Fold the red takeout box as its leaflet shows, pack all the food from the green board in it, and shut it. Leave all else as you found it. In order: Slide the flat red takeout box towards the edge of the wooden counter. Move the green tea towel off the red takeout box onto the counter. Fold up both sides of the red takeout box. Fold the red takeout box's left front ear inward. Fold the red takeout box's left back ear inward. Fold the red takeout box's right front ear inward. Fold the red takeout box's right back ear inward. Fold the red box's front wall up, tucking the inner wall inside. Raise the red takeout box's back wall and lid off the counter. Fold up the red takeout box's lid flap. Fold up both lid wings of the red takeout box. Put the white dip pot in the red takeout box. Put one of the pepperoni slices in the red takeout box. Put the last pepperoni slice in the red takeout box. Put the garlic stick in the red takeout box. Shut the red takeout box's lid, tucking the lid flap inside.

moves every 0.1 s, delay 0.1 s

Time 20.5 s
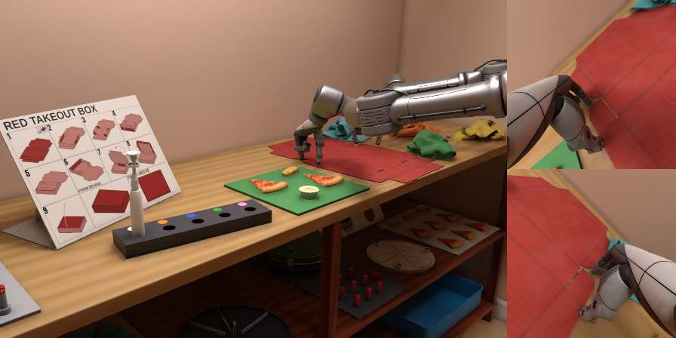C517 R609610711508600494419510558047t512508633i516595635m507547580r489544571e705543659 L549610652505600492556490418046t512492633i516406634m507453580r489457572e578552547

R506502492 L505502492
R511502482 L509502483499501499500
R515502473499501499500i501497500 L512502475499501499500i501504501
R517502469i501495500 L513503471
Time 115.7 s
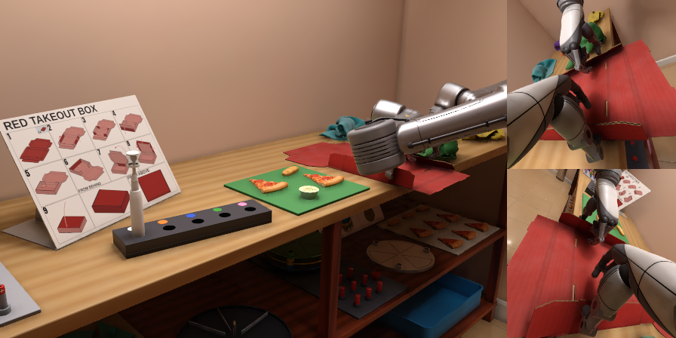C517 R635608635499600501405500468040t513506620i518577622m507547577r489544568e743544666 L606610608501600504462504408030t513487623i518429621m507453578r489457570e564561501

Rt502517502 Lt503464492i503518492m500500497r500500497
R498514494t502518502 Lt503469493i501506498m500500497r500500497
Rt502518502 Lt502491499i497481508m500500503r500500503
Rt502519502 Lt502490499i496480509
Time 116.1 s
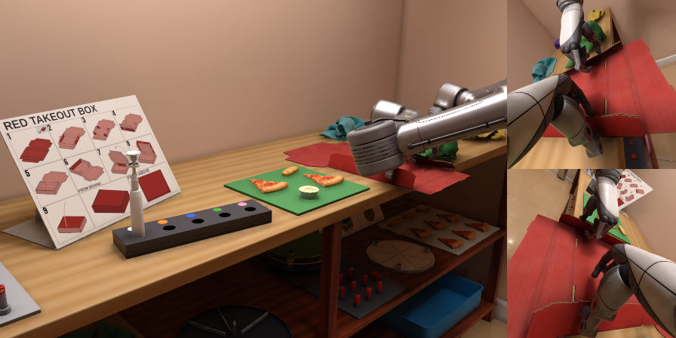C517 R635608635500600501405500468041t512505621i518577622m507547577r489544568e742544666 L606610607501600503462503408021t514483623i520439618m507452576r489457568e564561500

Rt502519502 Lt502487499i497485506m500500504
Rt502518502 Lt503484499i499495502m500501502
Rt502518502 Lt503482498
Rt502518502 Lt504480497
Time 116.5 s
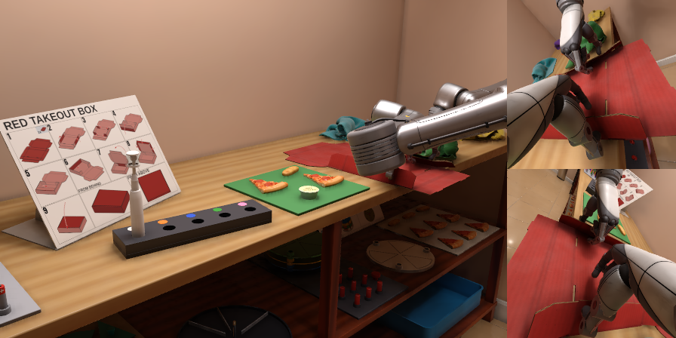C517 R635608635500600501405500468040t512505621i518577622m507547577r489544568e742544666 L606610607501600503462504408030t514485623i517424624m507453581r489457571e564561501

Rt502518502 Lt504478497
Rt502518502 Lt504477496
Rt502518502 Lt505475496m500500499
Rt502518502 Lt505474495
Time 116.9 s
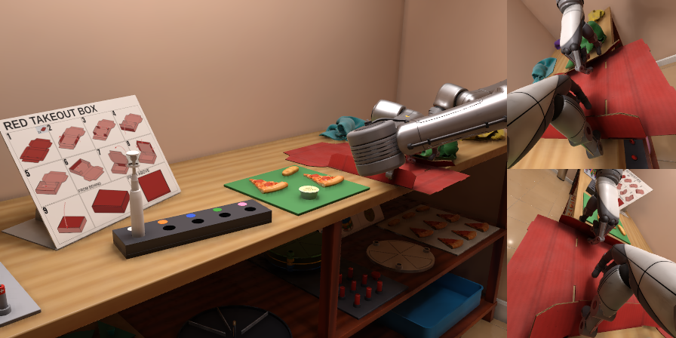C517 R635608635500600501405500468040t512505621i518577622m507547577r489544568e742545666 L606610607501600503462503408029t514484623i517424624m507453581r489457571e564561501

Rt502518502 Lt505472494r501500501
Rt502518502 Lt505471494
Lt506471493
Rt502518501 Lt506470493
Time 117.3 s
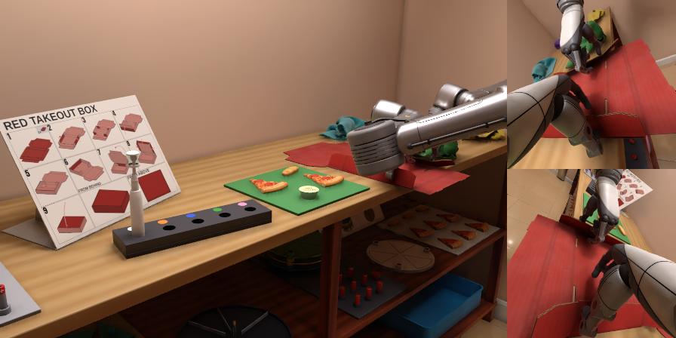C517 R635608635500600501405500468041t512505621i518577622m507547577r489544568e742545666 L606610607501600503462503408028t514483623i517424624m507452580r490457571e564561500

Rt503520500i500497500 Lt506470492
Rt503521500i500496500m500500499 Lm500501499
Rt502522500i500496499r500500499 Lt506470491
Rt503523500i501496499m500500499 Lm499502499r499500500
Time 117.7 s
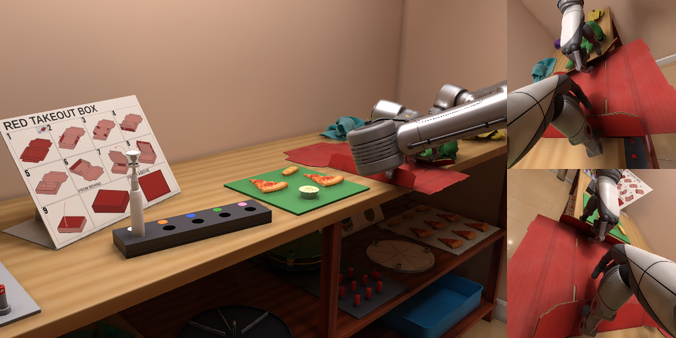C517 R635609635499600501405500468037t513506621i518573622m507547576r489544568e742545666 L606610607501600503462503408028t514482623i517424624m507452580r490457571e564561500

Rt503524500i501496499m500500499r500501499 Lt506469490
Rt503525499i501496499m500500499r500501499 Lm500502499
Rt503526499i500496499m500500498 Lr500500501
Rt503527499i500497499r500500498 Lt506469490
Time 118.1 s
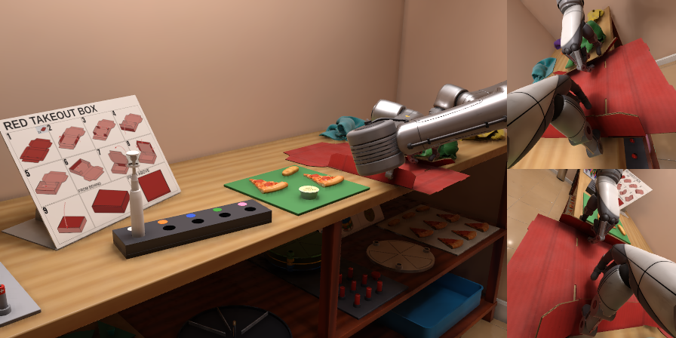C517 R635609635499600500405499468034t513507620i519568621m507547575r489545566e743545666 L606610607500600503462503408028t514482623i517424624m506453580r489456571e564561500

Rt503528499i500497499m500501498
Rt503529499i500497499m500501498r500501498 Lt506469489
Rt503519502i498510503m500500507r500499506
Rt503522502r500499506
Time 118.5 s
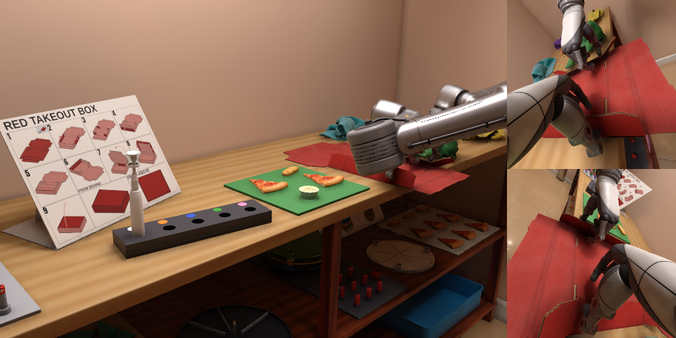C517 R635609635499600500405499468033t513509620i519568621m507547574r490545566e743545666 L605610607500600503462503408028t514482623i517424624m506453580r489457571e564561500

Rt504525502r500499505 Lr500500502
Rt505529501r500500502 Lm500502500
Rt506533499
Rt506536497
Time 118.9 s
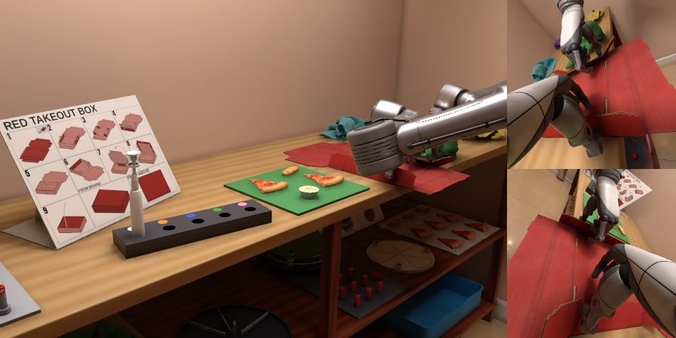C517 R635608635499600501405500468037t513509623i517576623m507547580r490544571e743545666 L605610607500600504462503408027t514482623i517424624m506453580r489457571e564561500

Rt506536496 Lt506470490m501502500
Rt506536495
hold
Rt506536494 Lt506470490
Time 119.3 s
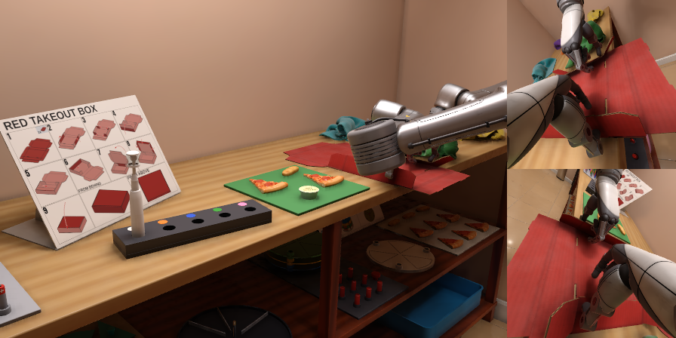C517 R636609635500600501405500468034t513512623i517576623m507547580r490544571e743545666 L606610607500600503461503408028t514483623i517424624m507453580r489457571e564561500

Lr501500502
Rt507536493 Lm500502499
Lt506470491
Rt507536492
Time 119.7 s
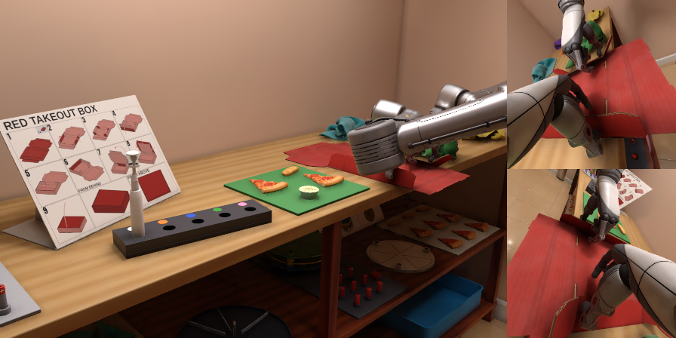C517 R636609635499600500405500468033t513513622i517576623m507547580r490544571e743545666 L606610607500600503461503408028t514483623i517424624m507453581r490457572e564561500

Rt507536493 Lt506471491m499502499
Lr499500501
hold
Lm500502499r499499501
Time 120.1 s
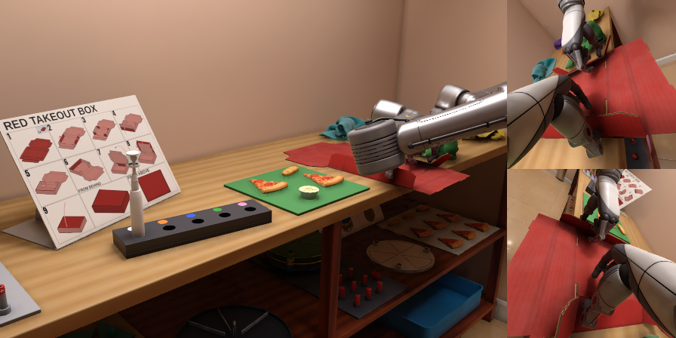C517 R636609635499600500405499469028t514518621i517576623m507547580r490544571e743545666 L606610607500600504461503408028t514483623i517424624m506453580r489457572e564561500

Rt506531495
Rt505529496
Lt505472492
Rt505526497 Lr500500501
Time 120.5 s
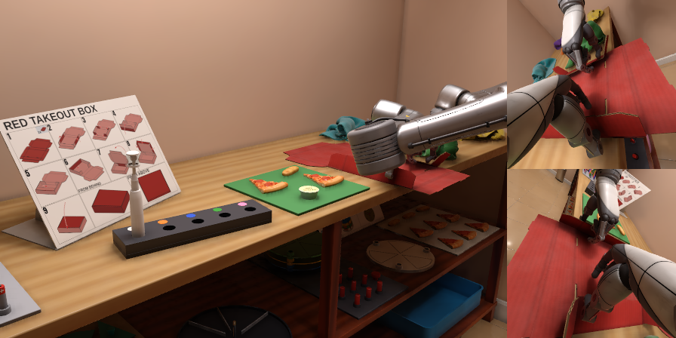C517 R635610634498600499405498468005t518541619i517576623m507547580r490544571e743547666 L606609608500600504461504408015t517470620i517424624m506454579r489456570e564561501

Rt500498502 Lm501502500
Rt497482504 Lt501496499m501501500
Rt496480504 Lt500502500
Rt498486502 Lt499505501m500499500
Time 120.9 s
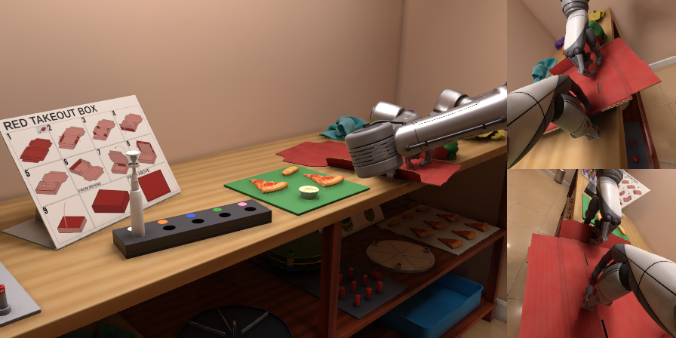C517 R634611634497600499405496469014t517532621i517576623m507547580r490544571e744548665 L606611608502600504462505408003t519459617i517424624m507455579r489456572e565562500

Lt499507502
Lt498509504m500499501r500500499
Lt498510504m500499501
Li500501500
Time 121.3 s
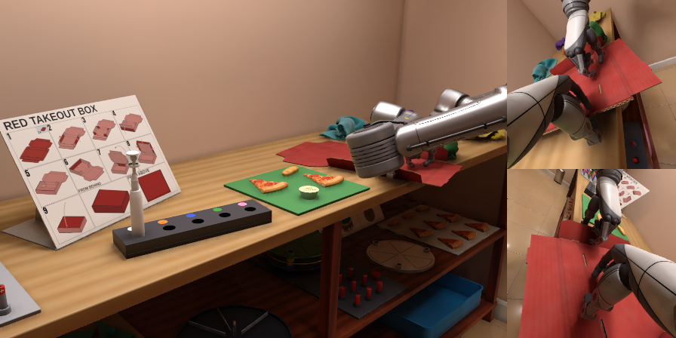C517 R634612634497600499405496469020t516526622i517576623m507547580r490544571e744548665 L606611608502600505462505408014t517469621i517424624m507454580r489456572e565562500

R501499499 L498499496499500501500t499508502i500498500
R501498500 L494499493498500501500t499507501i500496500e497490500
R501497500 L491499491497500501500
R502497500 L490498491496500502500t500501500i499500500
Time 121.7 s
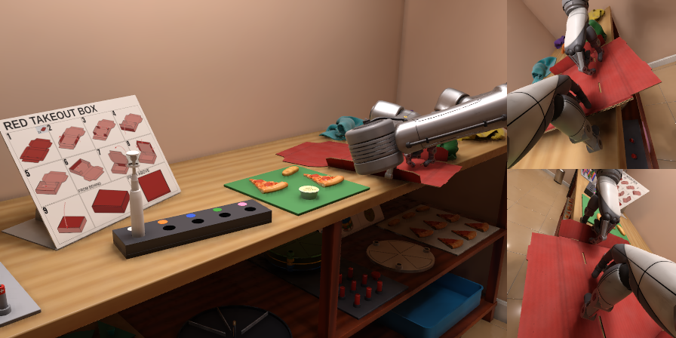C517 R635611634497600499405496469020t516526622i517576623m507547580r490544571e744548665 L604611606501600502462502407024t515478622i517421624m507453580r489456571e563559499

R501498499 L490498491494500503500t499502500i499498500
R500498498 L490499491492500503500t499503500i499497500
R499498498 L490501490490500504500
R498498497 L490501490490500504500
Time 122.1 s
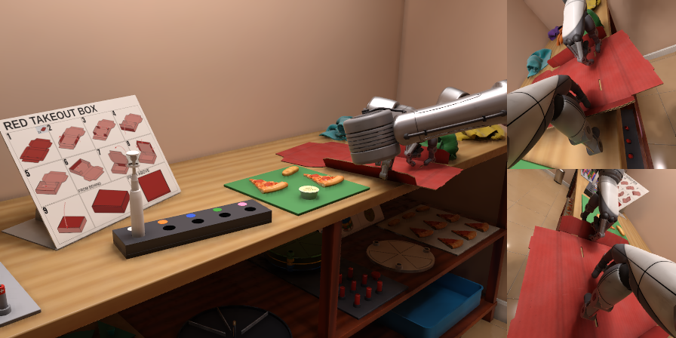C517 R634610634497600499405496469020t516526622i517576623m507547580r490544571e744547666 L599611602496599490462490408028t515480622i516418624m507453580r489456571e562553500

R498498497 L489501489492500503500
R498499497 L487502488494500503500m499500500
R499499497 L490502490496500502500
Li500501500
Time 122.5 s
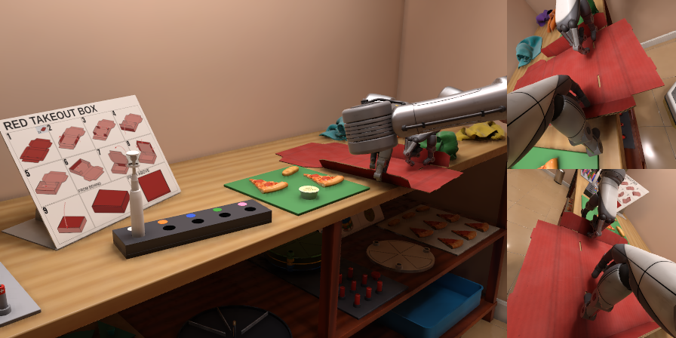C517 R633610633497600499405496469020t516526622i517576623m507547580r490544571e743548666 L594611597492598481463480409029t514481622i516417624m506453580r489456571e561550500

hold
hold
R500479500t500497500i500502500 L504498502
R499460503501499500500t499494500i499506500 L506497505500499500500
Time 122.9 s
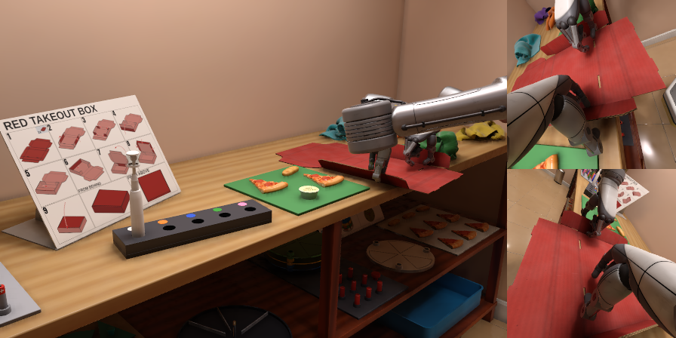C517 R633607633496600499405496469021t515525622i517577623m507547580r490544571e743546666 L594611597492598481463479409029t514481622i516418624m506453580r489456571e561550501

R496464514503495496500t498491503i499509503 L507498506501496500500
R493479525504490491500t498491505i499510506 L507501506501495500500
R490487532505487489500t497488509i500509509 L504502504501497500500
R489490534505487489500t498492507i500506507
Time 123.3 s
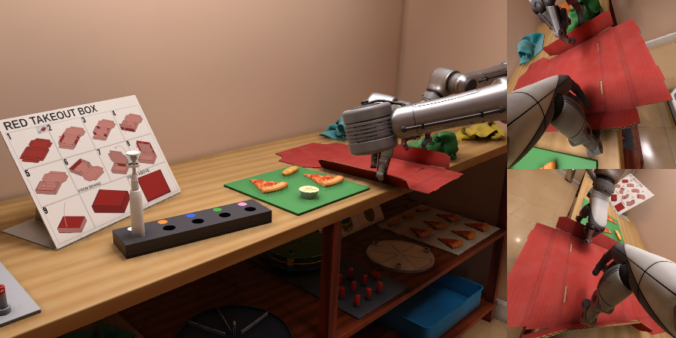C517 R631596643506600504410508457040t513513628i516590630m507547580r490544571e735531667 L596611600493598481468480407029t514481622i516418624m506453580r489456571e562552503

R490492535506487489500t498494504i500504504
R492494532506487489500t499499502
R494508522504491492500
R496524511502495496500
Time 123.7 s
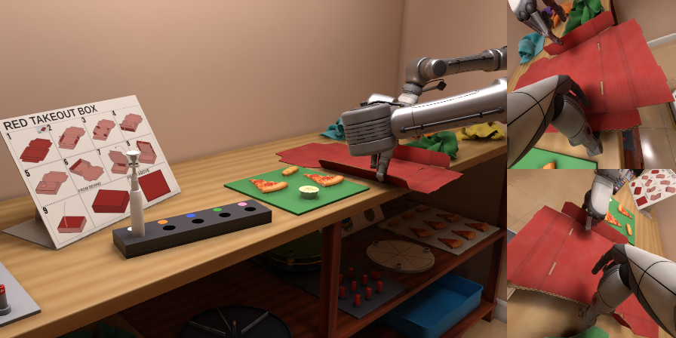C517 R627595657519597513421523444046t512508633i516594634m507547580r490544571e723528666 L596611600493598482468480407029t514481622i516418624m506453580r489456571e562552503

R500533504502498498500e489515497
R501530501
R501518499
hold
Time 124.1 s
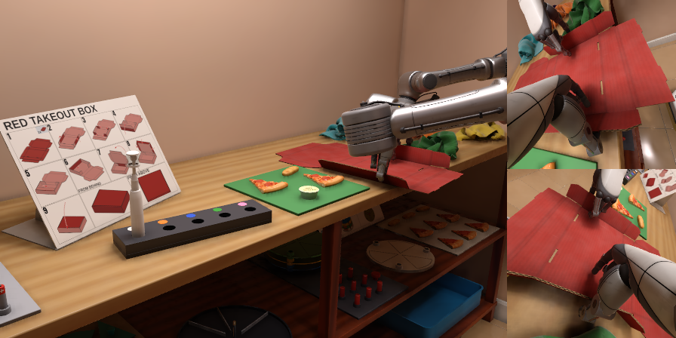C517 R627607658521597515422526442046t512508633i516594634m507547580r490544571e720533665 L596612600493598482468480407029t514481622i516418624m506453580r489456571e562552503

hold
hold
R501501499
R501504499
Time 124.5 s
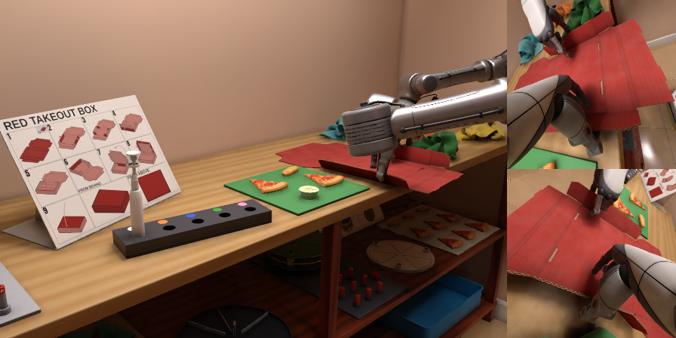C517 R627607658521597515422526443046t512508633i516594634m507547580r490544571e720533665 L596611600493598482468480407029t514481622i516418624m506453580r489456571e562552503

R501505499
R502505500
R502505500
Ri501502501
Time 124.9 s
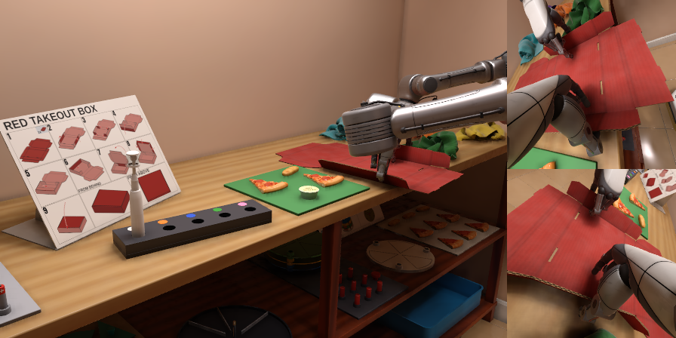C517 R627608658520597515422525442045t512508633i516592634m507547580r490544571e720534665 L596611600493598482468481407029t514481622i516418624m506453580r489456571e562552503

hold
Ri501503501
hold
R503506500i501504501 L503495503
R503507500 L508488508
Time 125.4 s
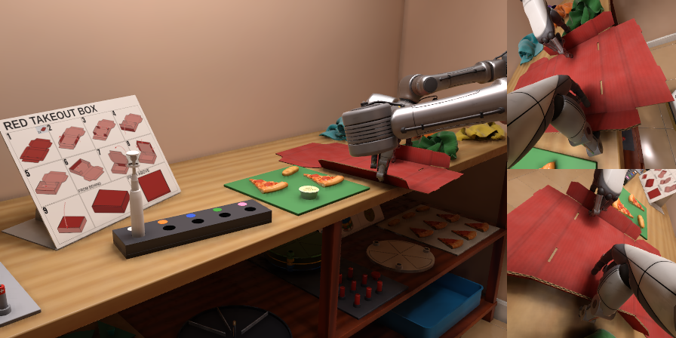C517 R626608658519597514422524442045t512508633i516591635m507547580r490544571e720534665 L597611600493598482468481407029t514481622i516418624m506453580r489456571e562552504

R503508500 L513485512502500499500
Ri500506500 L515487514507500497500
Ri500506500 L515493514512500496500i500504500
Ri500507500 L515499513515500495500t500493499i501507498m501500499r500500499
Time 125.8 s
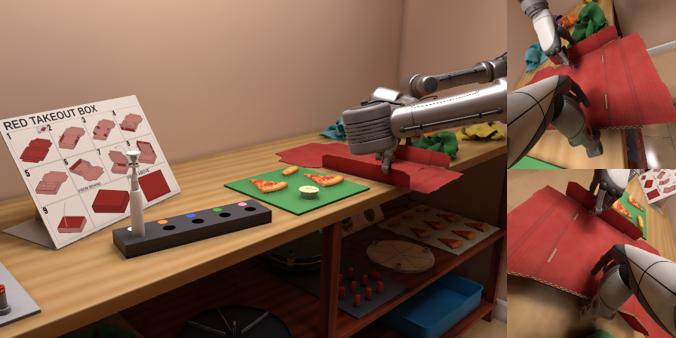C517 R626608658519597514422523442045t512508633i516591635m507547580r490544571e720535665 L602606606497600491467491406031t514483623i516419624m506453580r489456571e563554505

L514506511513500495500t501484498i502513496m501500497r500500497
Ri500508500 L513514509508500497500t502475495i503519493m500500496r500500497
L510516507504500498500t502474493i503517493m500500496r500500497
Ri501510500 Lt501481496i501506498m500500497r500500497
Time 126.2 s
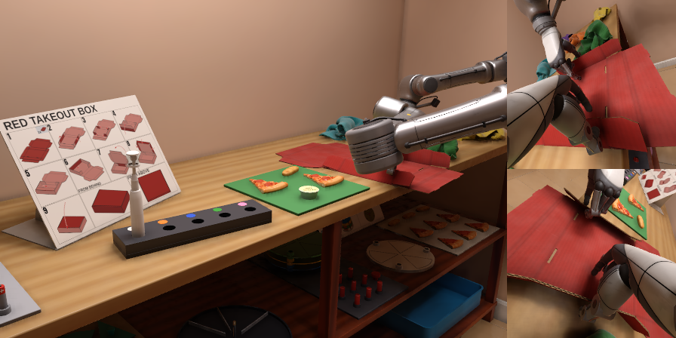C517 R626608658519597515422524443043t512508633i515588635m507547580r490544571e720535665 L607609610501600504467505406012t516475620i520439617m507453576r489456568e565562503

Ri502513499 Lt500499503i497485507m500500502r500500503
R502508500i502514499 Lt499502503i496481508m500499504
R502509500i502514499 Lt500501503i498487504r500500504
R502510500i501513500 Lt500500504i500497501m500500503
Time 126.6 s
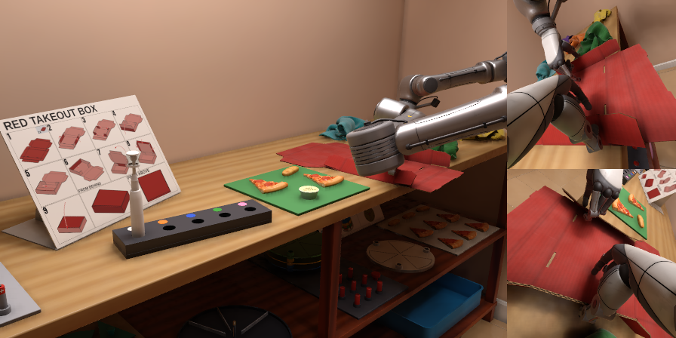C517 R626608658519597514422524443046t512508633i516593634m507547580r490544571e720535665 L608609611502600505467505406022t515476620i517423624m507452578r489456571e565562504

R502513499
R503515500i501511500 L501509500t500498504i500501500
R504516500 Lt500498504
R504517500 Lt500498504
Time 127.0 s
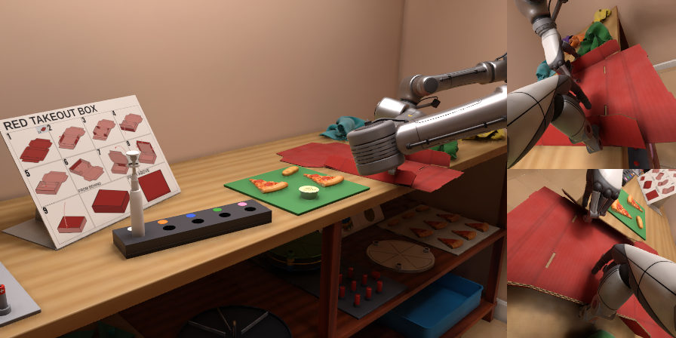C517 R626608658517598514421522442046t512508633i517593634m507547580r490544571e720536665 L608608611502600505467505406021t515476621i517424624m507453580r489457571e565562504

Lt500498504
Rt500501499
Ri500513501 Lt500498504
Rt500501500
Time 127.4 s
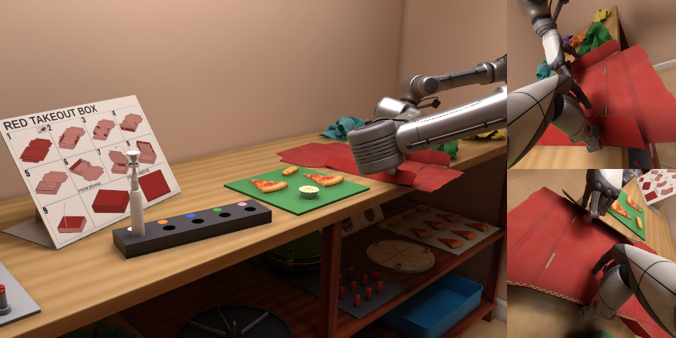C517 R626609658517598513421521442046t512508633i516592634m507547580r490544571e720536665 L608608611502600505467505406021t515476622i517424624m507453580r489457571e565562504

Rt500501500 L502512501t500498504
R504518501i501515500 L503515503t500498503
Rt500502500 L504517504t500497503
Ri501516499 L504519504
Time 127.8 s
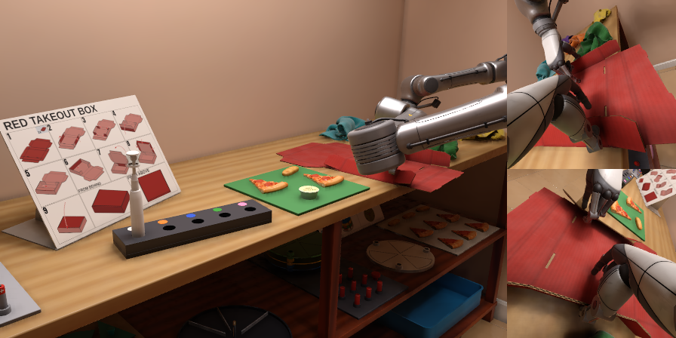C517 R626608658516598513421521442045t512508633i516591635m507547580r490544571e720536665 L608608611501600505467505406022t515477623i517424624m507453580r489457571e565562505

R503518501 L504520503
L503519502t501493503
Ri501517498 L503519501501499499500
Ri501518498 Lt501491503
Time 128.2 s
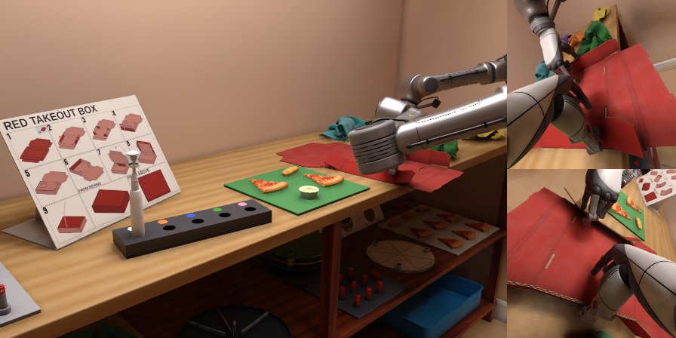C517 R626608658517598513421521442045t512508633i516591635m507547580r490544571e720536665 L608609612501600504467504406023t515478622i517424624m507453580r489457571e565562506

Lt501491503
Ri501518499 Lt501490503
L503518502t502489503
Ri501519499
Rt500501501 Lt502488502
Lt502487502
Ri501520499 Lt502486502
L503518502t502485502
Rt500501500i501520498 Lt502485501
Ri501521498 Lt503484501
Ri501521497
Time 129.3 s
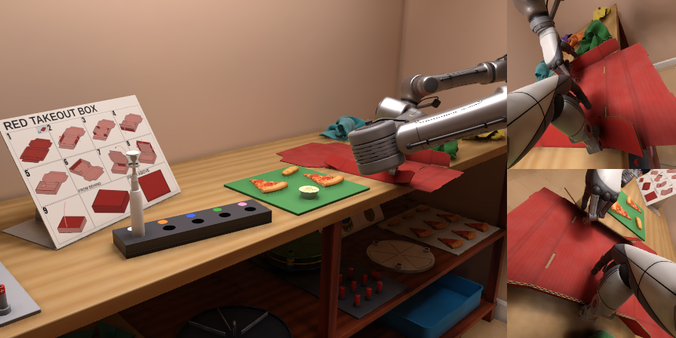C517 R626608658517598513421521442045t512509634i516592635m507547580r490544571e720536665 L608609611501600504467504406022t515477621i517424624m507453580r489457571e565562506

Rt500501499 Lt503483501
Ri501522497
Lt503483501
hold
Lt503482501
Rt500499500i501523497
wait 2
